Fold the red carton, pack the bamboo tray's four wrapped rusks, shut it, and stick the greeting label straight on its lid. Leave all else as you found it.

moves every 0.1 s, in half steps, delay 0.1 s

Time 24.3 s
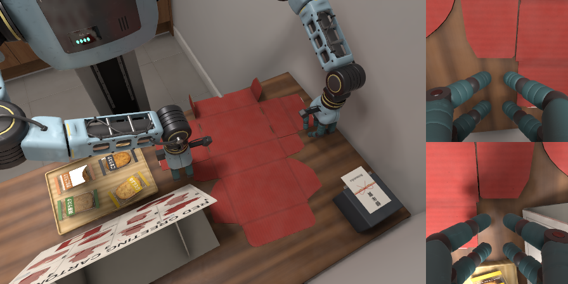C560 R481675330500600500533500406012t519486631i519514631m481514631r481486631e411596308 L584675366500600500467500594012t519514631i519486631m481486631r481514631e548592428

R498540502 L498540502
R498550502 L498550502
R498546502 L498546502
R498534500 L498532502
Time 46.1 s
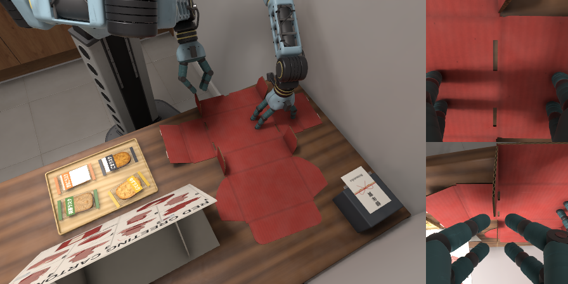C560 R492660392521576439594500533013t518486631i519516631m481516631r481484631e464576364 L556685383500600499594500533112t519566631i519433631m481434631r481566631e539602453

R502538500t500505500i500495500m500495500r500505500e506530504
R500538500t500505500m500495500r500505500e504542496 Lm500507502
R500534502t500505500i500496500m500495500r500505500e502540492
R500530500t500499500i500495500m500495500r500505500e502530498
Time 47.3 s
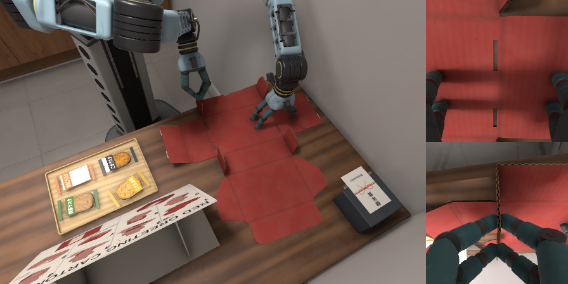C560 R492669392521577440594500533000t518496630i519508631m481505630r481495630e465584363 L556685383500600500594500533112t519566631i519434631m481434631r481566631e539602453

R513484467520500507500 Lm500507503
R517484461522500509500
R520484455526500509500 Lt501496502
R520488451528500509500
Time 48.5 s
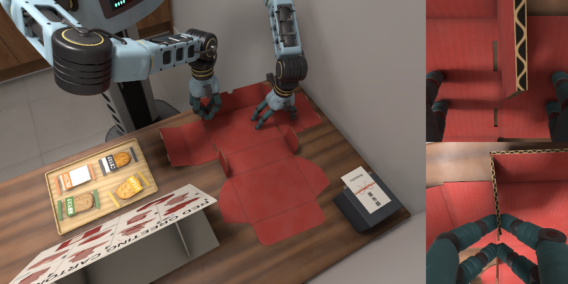C560 R500668372507598480594500533000t518496630i519508631m481505630r481495630e444583335 L556685383500600499594500534112t519566631i519435631m481435631r481566631e539602452

R513538463520500507500 Li500509503
R511538472518500507500
R507534478514502505500t501521488i500466476e494522492 Li500508503
R503530486510500506500e498516498 Lt500496502m500505502
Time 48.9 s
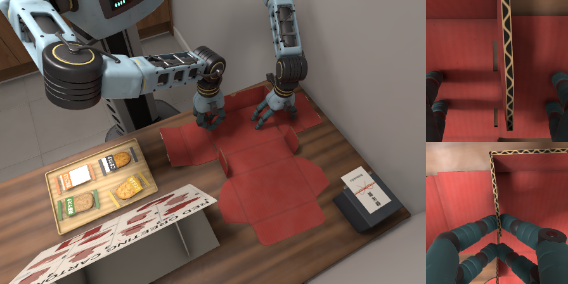C560 R502671366503600492594500533000t518496630i519508631m481505630r481495630e441587332 L556685383500600499594500534112t519566631i519435631m481434631r481566631e539602453

R500524494506500504500 L500510506
R498520502 L500500506
L500490506r500494502
L502480506m500505501
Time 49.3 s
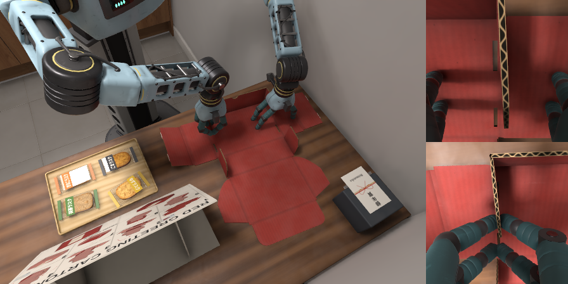C560 R502674364501600498594500533000t518496630i519508631m481505630r481495630e440589332 L556685383500600500594500534112t519565632i519436632m481435632r481564632e539602453

L500480504500502500500i500505502
Lt500502499i500499499m500498499r500502499
L498492502t500503499i500494498m500496499r500505499
Lt500503499i500493498m500495499
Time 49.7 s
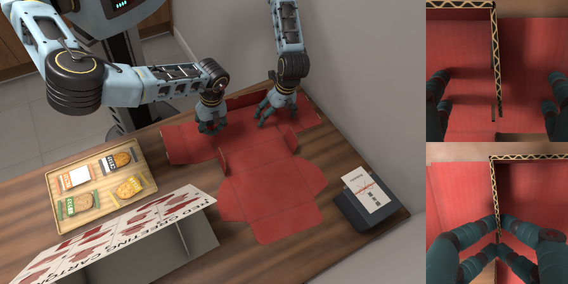C560 R502675365501600498594500533000t518496630i519508631m481505630r481495630e440589332 L556682384500600500594500533105t519563632i519441634m481439632r481561633e540601454

Lt500502499i500495498m500497499r500504499
hold
Lt500496499
Lt500487503i500512504
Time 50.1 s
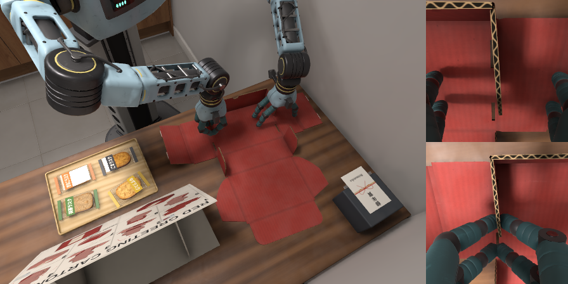C560 R502674365501600498594500533000t518496630i519508631m481505630r481495630e440588332 L556682384500600500594500533112t519566631i519435631m481434631r481566631e540601454

Lt500473505i500515505
Lt500473503i500515504
Lt500473500i500516503
Lt500473497i500516502
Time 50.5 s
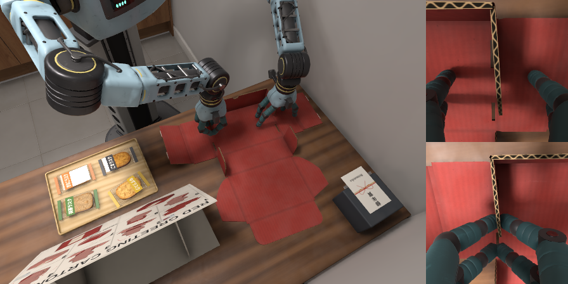C560 R502674365501600498594500533000t518496630i519508631m481505630r481495630e440588332 L556682384500600500594500533072t519537635i519449636m481434631r481566631e540601454

Lt500476496i500516501
Lt500479495i500516500
Li500516499
Li500515499
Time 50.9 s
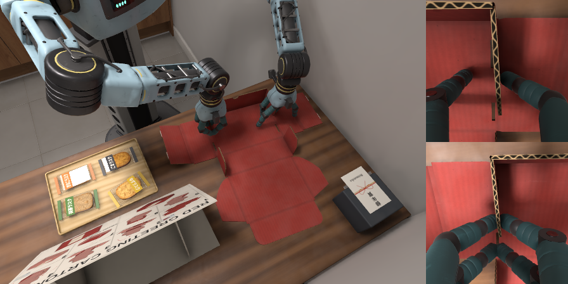C560 R502675365501600498594500533000t518496630i519508631m481505630r481495630e440588332 L556682384500600500594500533024t519508631i519468637m481434631r481566631e540601454

Li500515498
Li500515497
Li500514496
Li500511496
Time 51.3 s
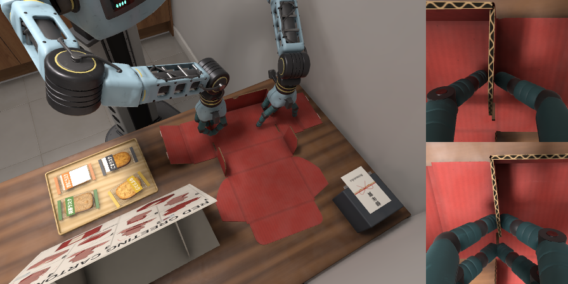C560 R502675365501600498594500533000t518496630i519508631m481505630r481495630e440588332 L556682384500600500594500533001t519505629i519487634m481434631r481566631e540601454

Li500509496
Lt500498499i500512495
Lt500496499i500514494
Lt500495498i500514494
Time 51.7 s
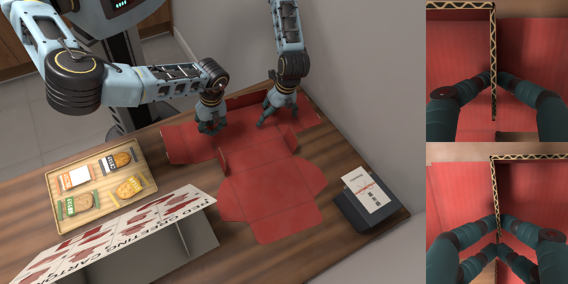C560 R502675365501600498594500533000t518496630i519508631m481505630r481495630e440588332 L556682384500600500594500533000t519506630i519491633m481434631r481566631e540601454

Rt500520488i500466475 Lt500493497
Lt500491496
R498500500500500500500 Lt500490495
hold
R498500500
hold
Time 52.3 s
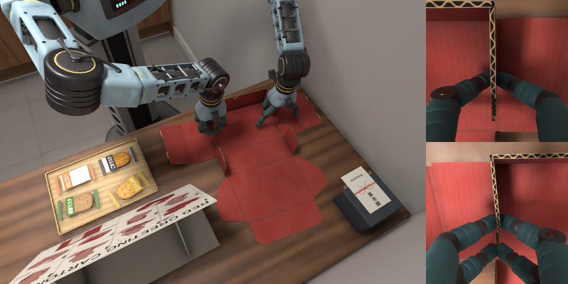C560 R502674365501600498594499533000t518496630i519508630m481505630r481495630e440589332 L556682384500600500594500533000t519505629i519491633m481434631r481566631e540601454

hold
R498500500500500500500
Rm500470477r500530478
Rm500471477r500529478
Rt501520488i500466474
Rt500512493i500478486m500483488r500517488 L498502500502500500500
Rt500501499i500497498m500500498r500500498 L498506500506500502500
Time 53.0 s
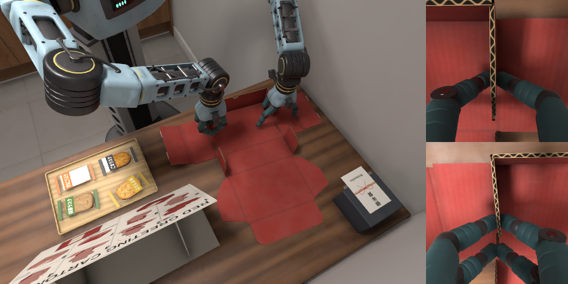C560 R502674365501600499594499533000t518496630i519508630m481504629r481495629e440589332 L556682384500600500594500533000t519505629i519491633m481434631r481566631e540601454

Rt500498500i500503500m500506500r500494500 L498510498510500504500
Rt500496500i500504500m500508501r500492501 L498512498512500504500
R500494502498500500500t500491500i500508500m500511501r500489501 L498514498512498504500
R500480502t500486500i500512500m500513501r500488501 L498514500514498503500
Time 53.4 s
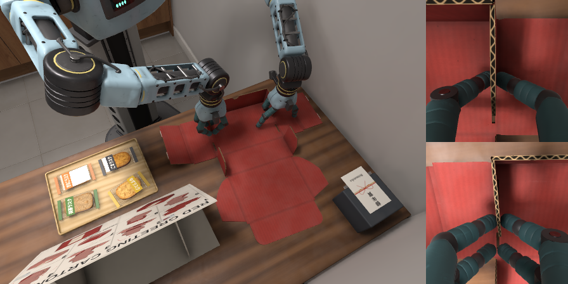C560 R502674364501600499594499533003t518493630i519511631m481509629r481490629e440589332 L556683384498600505594500533000t519505629i519491633m481434631r481566631e538602451

R500462498496500500500t500489501i500507500m500509501r500491501 L496516500514498503500t500499500
R503442486496500498500r500495501 L496518500514500505500
R511436466492500498500m500502501 L498520498514500505500
R521448433484500495500 L498520500514500503500t499494498i500511495r500498500
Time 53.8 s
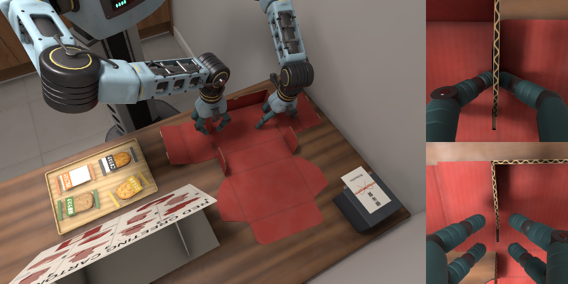C560 R502668363502600496594500533024t518480631i519520631m481521630r481479631e439585331 L556684383495599513594500534000t519507631i519493632m481434631r481567631e533604443

R532470405478500493500 L498522500512500504500t499491497m500501501r500498501
R540488384472500491500m500499500r500501500e498486500 L496524500t499488494i500511495m500501500r500499500
R541498378470500491500e500490502
R542500380470498489500e504490504
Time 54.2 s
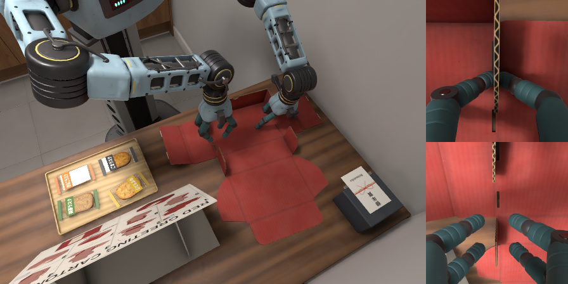C560 R506663351505599487594500533025t518480631i519520631m481522631r481479631e438583331 L556684383493598518594500534000t518506631i519492632m481433631r481568630e530605439

R538502392474498491500m500499500
R531502411478498493500
R524502435484500495500
R515502461490500496500
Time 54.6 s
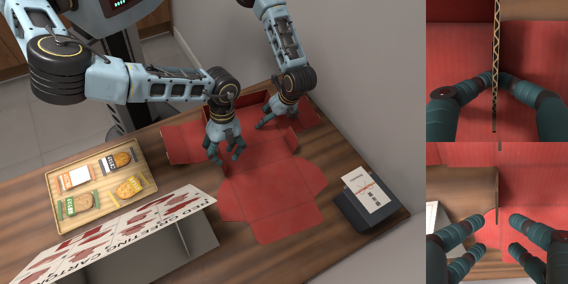C560 R512662333510596472594500534025t518480631i519520631m481521631r481479631e439582331 L556684383493598517594500534000t518505630i519491632m481434630r481568630e529606439

hold
hold
hold
hold
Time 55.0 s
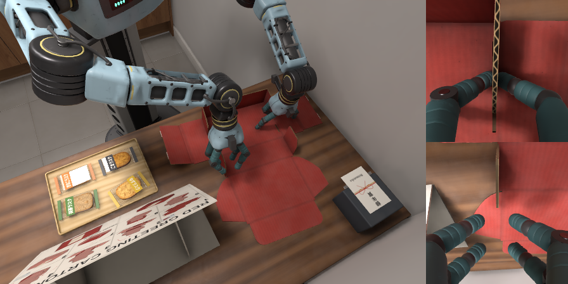C560 R514662328512594468594500534025t518480631i519520631m481520631r481479631e439582331 L556684383493598517594500534000t518505630i519491632m481434630r481568630e529606439

hold
hold
R502504498
R504504496
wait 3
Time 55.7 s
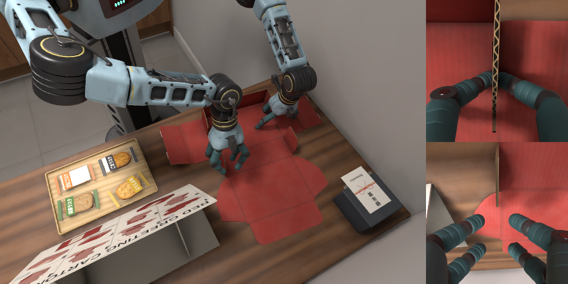C560 R514662328512594468594500534025t518480631i519520631m481520631r481479631e439582331 L556684383493598517594500534000t518505630i519491632m481434630r481568630e529606439

R502512498t500503500i500498500m500497500r500503500
R502520498t500505500i500496500m500496500r500504500
R502530498m500496500r500504500
R502536498t500505500i500496500m500496500r500504500 L494522500
R502540498t500505500i500496500m500496500r500504500
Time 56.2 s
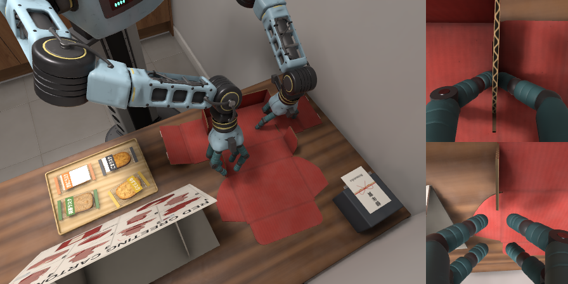C560 R514665328511594468594500534018t518484631i519517631m481517631r481483631e439584331 L556684383493598517594500534000t518505630i519491632m481434630r481568630e529606439

R502540496t500505500i500496500m500496500r500504500
R502536496t501505500i500496500m500496500r500504500
R500530498t501505500i500496500m500496500r500504500
R500520498t500505500i500496500m500496500r500504500
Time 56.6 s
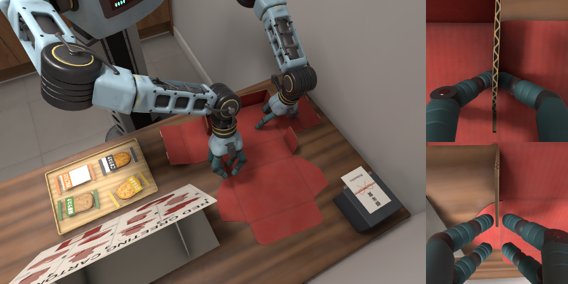C560 R514671328511594468594500534006t519490631i519512631m481512631r481488631e441588332 L556684383493598517594501534000t518505630i519491632m481434630r481568630e530606439

Rt500505500i500496500m500496500r500504500
Rt500501500i500496500m500496500r500504500
Rt500499500i500501500m500496500r500504500
R500500500498498500500m500496500r500504500 L496522502506498500500
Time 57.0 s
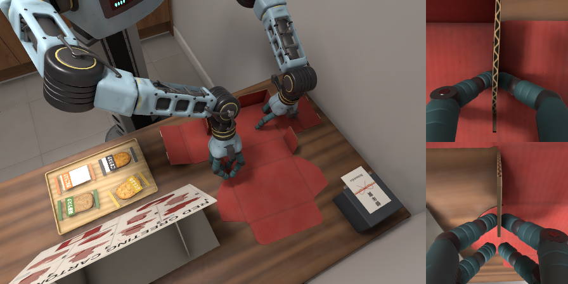C560 R514673328511594468594500534000t519493631i519510631m481508631r481492631e441588332 L556684383493598517594501534000t518505630i519491632m481434630r481569630e530606439

R500494504t500507497i500492497m500493497r500506497
R498488510496500498500t500516492i500477489m500480488r500519489
R495482518494500496500t500523486i500467479m500470478r500530478
R493478526492500496500t500523485i500466476m500468476r500532476
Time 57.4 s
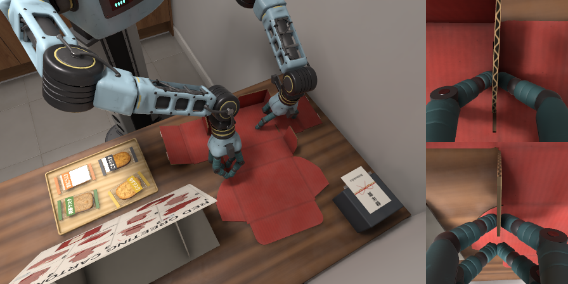C560 R514672329512594467594500534000t519495631i519509631m481505630r481494630e440588332 L556684383493598518594500534000t518505630i519491632m481434630r481569630e529606438

R491476532490500496500r500531477e504474504
R489478538490500496500m500469477
R488478542490500496500
R486482549490500496500t500522486
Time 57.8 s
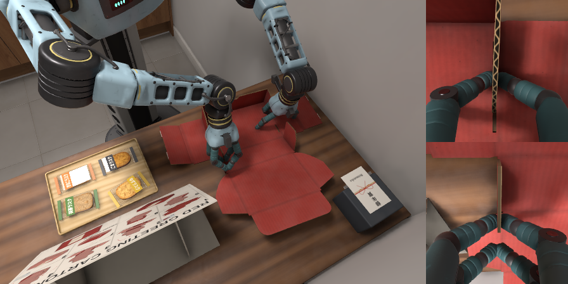C560 R512668334515591460594500534000t518496630i519508631m481505630r481495630e441583332 L556684383493598518594500534000t518505630i519491632m481434630r481568630e529606438

R484486551490500498500
R484494551490500498500
R484500551490500498500
R484506551492500496500
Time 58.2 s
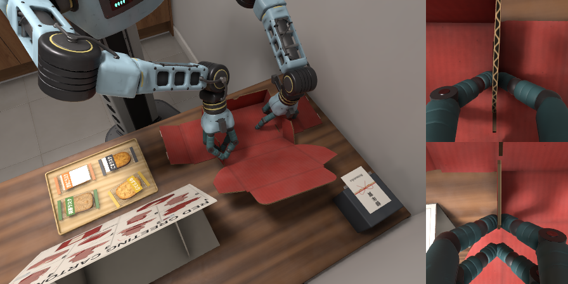C560 R510666340516588455594500534000t518496630i519508631m481505630r481495630e442581333 L556684383493598518594500534000t518505630i519491632m481434630r481568630e529606438

R484512549492500496500
R486518547492500496500e523500519
R488522542492500498500e527508521 L496522502502498500500
R489524536492500498500e523506519 L496516502498498498500
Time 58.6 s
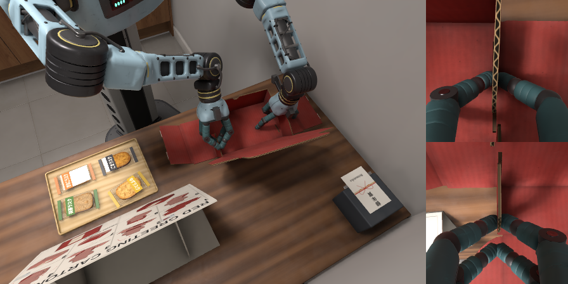C560 R507666348519584449594499534000t518496630i519508631m481505630r481495630e446581337 L556684383493598518594500534000t518505630i519491632m481434630r481569630e529606438

R489524528 L496510504490498494500
R491522522496500500500 L496502504486498493500
R493520516496500500500 L496494504482500493500t501498499
R494520510 L496488504480500493500i500510496
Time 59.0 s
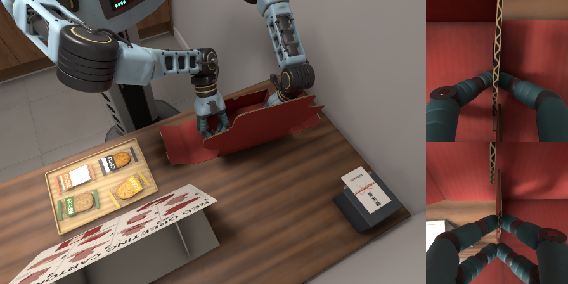C560 R506669353520582446594500534000t518496630i519509631m481505630r481495630e448582338 L556684383495599513594500534000t518505630i519491632m481434630r481568630e534605444

R496518504 L496484504478500493500t502496498e532476555
Rt501521488i499466475 L496486504t501492497
Lt501490496
Lt500487495
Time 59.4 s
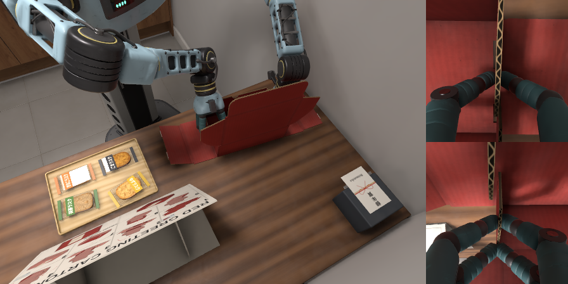C560 R505670354520581445594500534000t518496630i519508631m481505630r481495630e449583339 L555682384500600501594500534000t519506630i519492632m481434631r481567630e539601453

hold
hold
hold
Lt499500499m500503500r500498500
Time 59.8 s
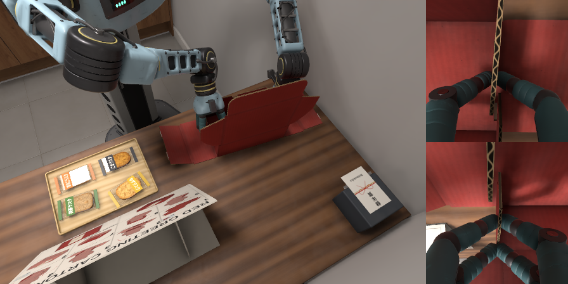C560 R505670354520581446594500534000t518496630i519508630m481505630r481495630e449583339 L555682384499600500594500534000t519504630i519490632m481434631r481567631e539600453

Lt499501498m500508502r500493501
Lt499500497m500515504r500485504
Lt499496496m500515504r500485504
Ri499466475 Lt500492496m500515503r500485503
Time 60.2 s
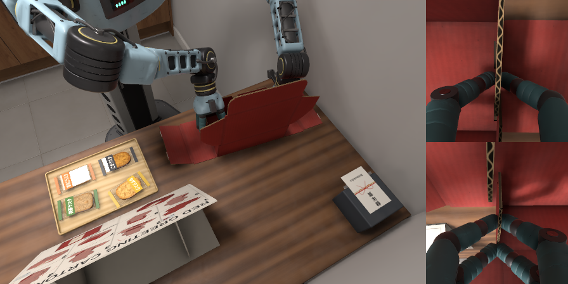C560 R505670354520582446594500534000t518496630i519508630m481505630r481495630e449583339 L555682384499600500594500534000t518508630i519493631m481441632r481560632e539601453

Ri499466475 Lt500489497m500515502r500485502
Ri499466475 Li500509496m500516501r500484501
Ri499465475 Lt500491497i500510496m500515501r500485501
Ri499465475 Li500512495m500515499r500485499
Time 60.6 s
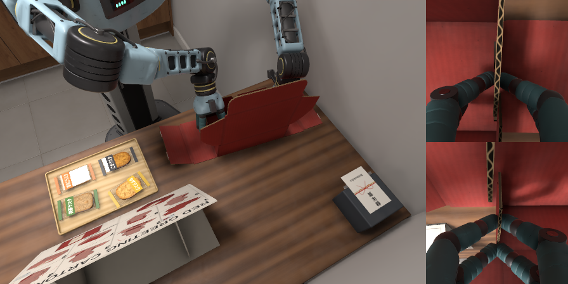C560 R505670354520581446594500534000t518496630i519508630m481505630r481495630e449583339 L555682384499600500594500534000t518506630i519492632m481462636r481539635e539601453

Ri499465475 Lm500515499r500485499
Ri499465475
Rt501520488i499465474
Ri499465474
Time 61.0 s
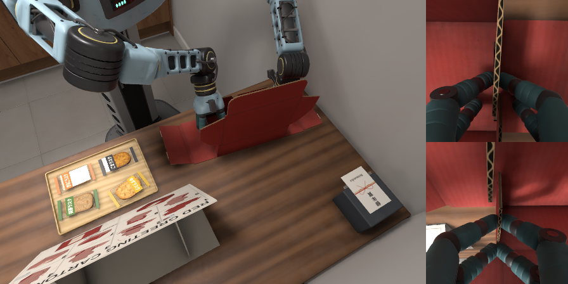C560 R505670354520582446594500534000t518496630i519508630m481505630r481495630e449583339 L555682384499600501594500534000t518506630i519492632m481477635r481524635e539601453

Ri499465474
Ri499465474 Li500512495m500514496r500486496
Ri499465474 Li500511495m500515496r500485496
Ri499465474 Li500511496m500514496r500486496
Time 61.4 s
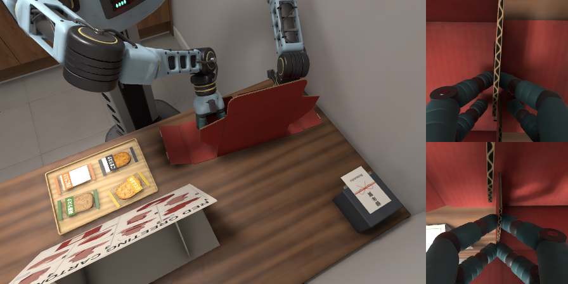C560 R505670354520582446594500534000t519496630i519508630m481505630r481495630e449583339 L555682384499600501594500534000t518506630i519492632m481488633r481513632e539601453

Ri499465474 Lm500510496r500488495
Ri499465474 Li500510496m500507496r500490495
Ri499465474 Lm500507496r500487494
Ri499465474 L498500498498500498500m500508496r500487494
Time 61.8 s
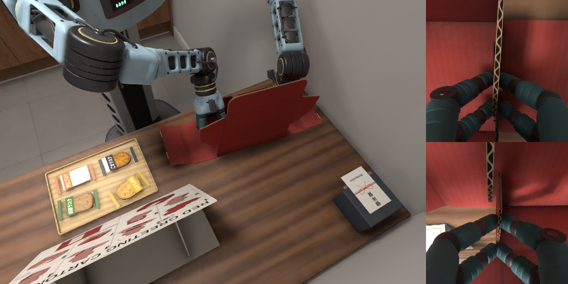C560 R505670354520582446594500534000t519496630i519508630m481505630r481495630e449583339 L555682384499600501594500534000t518506630i519491632m481492631r481507630e539601453

Ri499465474
Ri499465474
R498510496i499465474
Ri499465474
Ri499465474
Ri499465474
Ri499465474
Ri499465474
Ri499465474
Rt500520489i499465474
Ri499465474
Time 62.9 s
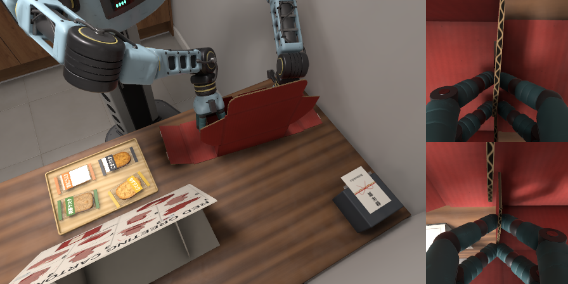C560 R505670354520581446594500534000t518496630i519508630m481505630r481495630e449583339 L555682384500600500594500534000t518506630i519491632m481492631r481507630e539600454

Ri499465474 L500502498
Ri498465474
Ri498465473
Ri498465473 L498500498
Ri498465473
R500500498500500500500i498465474
Ri498465474
Ri498465473
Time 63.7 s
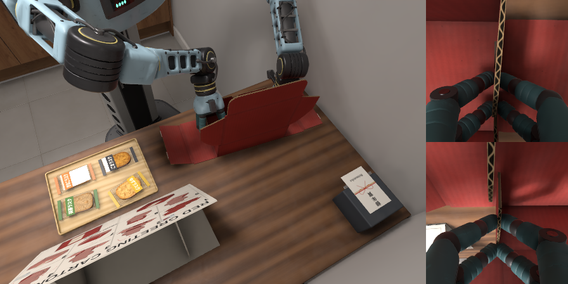C560 R505670354520582446594500534000t518496630i519508630m481505630r481495630e449583339 L555682384500600500594500534000t518506630i519491632m481492631r481506630e539601454

Ri498465473
Rt501520488i498465473
R498500500i498465473
Rm500470477r500530477
Rm500471477r500529477
hold
R498500500i500466473m500472477r500528477
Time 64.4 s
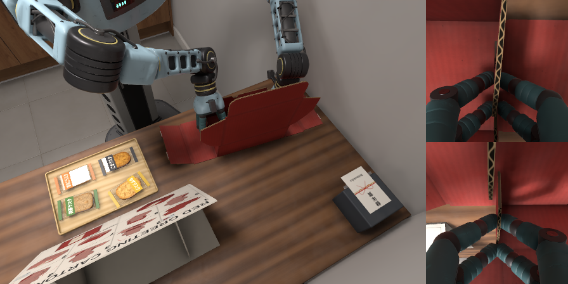C560 R505670354520581445594500534000t519496630i519508630m481505628r481495628e449583339 L555682383500600500594500534000t518506630i519491632m481492631r481506630e540600454

Rm500473477r500527478
Rt500519488m500474478r500526478
Rr500525479
Rt500516490i500470478m500479483r500521483
Rt500506497i500487493m500495495r500505495 L500502500
Rt500498500i500502500m500508501r500493501 L500504502496500498500
Rt500496500i500505500m500510502r500490502 L500506502492500496500
R498498500t500495500i500505500m500510502r500490502 L500506504490500496500
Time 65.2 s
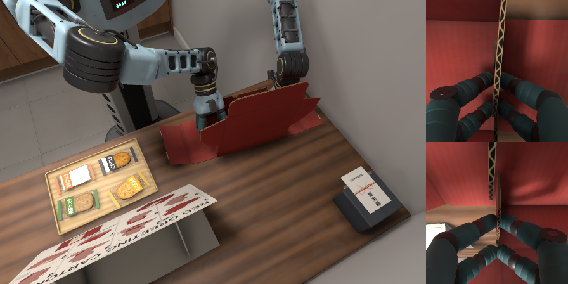C560 R505670354520581445594500534000t518493630i519510630m481508627r481492627e449583339 L556682383500600499594500534000t518506630i519491632m481492631r481506630e540600455

R498486500m500504501r500497501 L500506504490500496500
R496472502502500502500t500496500m500501501r500499501 L500508504492500496500
R476450505516500507500t500496501m500501502r500499502 L500508504494500496500
R452434508537500515500 L500506504496500498500
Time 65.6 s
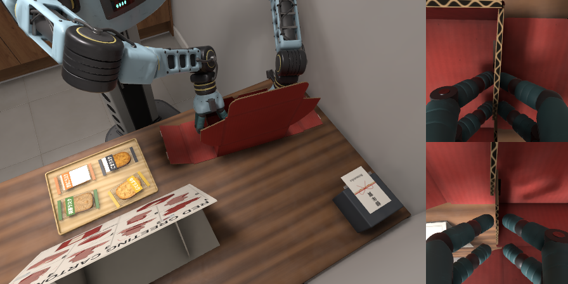C560 R505668354520582446594500534009t518489630i519514630m481514629r481486628e448582339 L556682383502600494594500534000t518506630i519491632m481492631r481506630e541600458

R420438507563502522500i500500501m500501502r500499502
R400454506581506527500
R392478500583526521500
R394496494572552511500m500499500e362524445
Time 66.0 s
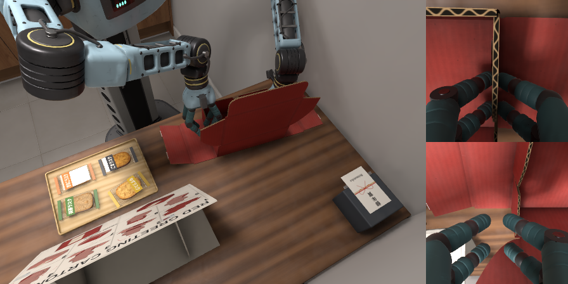C560 R495659356510595470594500533012t518486631i519514631m481516631r481484631e433577329 L556682384503600492594500534000t518505629i519491632m481492631r481506630e541600459

R405512488554576502500r500501500e377524463
R419520483534594497500
R427524481522602495500
R431526481516606495500
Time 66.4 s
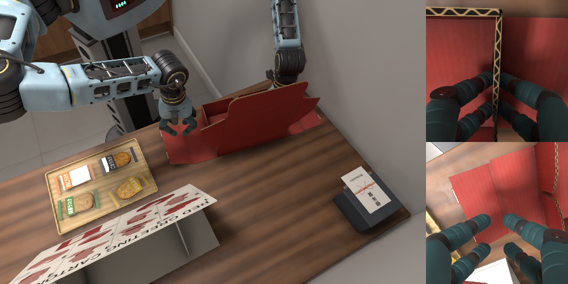C560 R477660354504600503599496491012t518486631i519514631m481515631r481485631e408582320 L556682383503600492594500534000t518505629i519491632m481492631r481506630e541600459

R433528481514606495500m500499500r500501500
R435528480512606496500
R437526480512604496500e410520509
R439524480512600496500
